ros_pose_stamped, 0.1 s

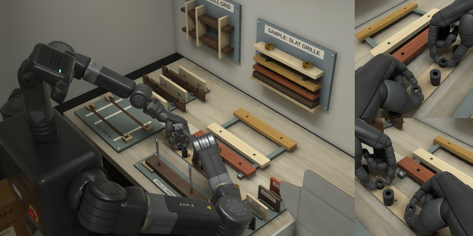R 502 42 865, -15 40 -91, 94 35 0, 5, tips 16 33 124, 15 62 125, 7 44 70, -10 40 62, -21 39 56. L 498 133 864, -18 -38 -91, -91 42 0, 6, tips 16 -34 125, 16 -67 125, 6 -43 74, -10 -40 66, -21 -39 60. Base. Camera -303 -999 2040, 46 65 -61, 79 -61 -6
right_pose: {position: {x: 0.5018, y: 0.0419, z: 0.8650}, orientation: {x: -0.556, y: -0.802, z: -0.124, w: 0.178}}
right_gripper: {position: 0.0047}
right_thumb: {thumb_x: 0.0155, thumb_y: 0.0331, thumb_z: 0.1237}
right_index: {index_x: 0.0155, index_y: 0.0616, index_z: 0.1248}
right_middle: {middle_x: 0.0067, middle_y: 0.0441, middle_z: 0.0703}
right_ring: {ring_x: -0.0095, ring_y: 0.0401, ring_z: 0.0623}
right_little: {little_x: -0.0206, little_y: 0.0392, little_z: 0.0561}
left_pose: {position: {x: 0.4977, y: 0.1328, z: 0.8641}, orientation: {x: 0.528, y: -0.821, z: 0.116, w: 0.183}}
left_gripper: {position: 0.0060}
left_thumb: {thumb_x: 0.0160, thumb_y: -0.0342, thumb_z: 0.1248}
left_index: {index_x: 0.0157, index_y: -0.0672, index_z: 0.1251}
left_middle: {middle_x: 0.0064, middle_y: -0.0431, middle_z: 0.0739}
left_ring: {ring_x: -0.0097, ring_y: -0.0403, ring_z: 0.0659}
left_little: {little_x: -0.0214, little_y: -0.0388, little_z: 0.0595}
base: {forward: 0.0000, left: 0.0000, turn_left: 0.000}

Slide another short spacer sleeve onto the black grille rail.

right_pose: {position: {x: 0.5021, y: 0.0418, z: 0.8650}, orientation: {x: -0.556, y: -0.802, z: -0.124, w: 0.178}}
right_gripper: {position: 0.0000}
right_thumb: {thumb_x: 0.0165, thumb_y: 0.0467, thumb_z: 0.1199}
right_index: {index_x: 0.0177, index_y: 0.0484, index_z: 0.1211}
right_middle: {middle_x: 0.0067, middle_y: 0.0441, middle_z: 0.0673}
right_ring: {ring_x: -0.0095, ring_y: 0.0401, ring_z: 0.0593}
right_little: {little_x: -0.0206, little_y: 0.0392, little_z: 0.0541}
left_pose: {position: {x: 0.4985, y: 0.1325, z: 0.8637}, orientation: {x: 0.528, y: -0.821, z: 0.117, w: 0.182}}
left_gripper: {position: 0.0000}
left_thumb: {thumb_x: 0.0160, thumb_y: -0.0482, thumb_z: 0.1198}
left_index: {index_x: 0.0168, index_y: -0.0552, index_z: 0.1221}
left_middle: {middle_x: 0.0064, middle_y: -0.0432, middle_z: 0.0714}
left_ring: {ring_x: -0.0097, ring_y: -0.0403, ring_z: 0.0633}
left_little: {little_x: -0.0206, little_y: -0.0388, little_z: 0.0570}
base: {forward: 0.0000, left: -0.0001, turn_left: 0.000}
